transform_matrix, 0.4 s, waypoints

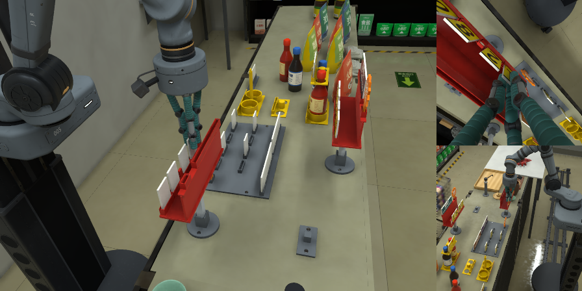R 493 10 206, 0 -1 -100, -100 1 0, 8. Base. Camera 763 -552 649, -28 75 -60, 95 29 -9
matrix: -0.011 -1.000 -0.001 0.493 -1.000 0.011 -0.006 0.010 0.006 0.001 -1.000 0.206; gripper: 0.008
base: 0.000 0.000 0.000

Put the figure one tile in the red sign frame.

matrix: -0.010 -1.000 -0.001 0.493 -1.000 0.010 -0.006 0.010 0.006 0.001 -1.000 0.206; gripper: 0.032
base: 0.000 -0.001 0.000
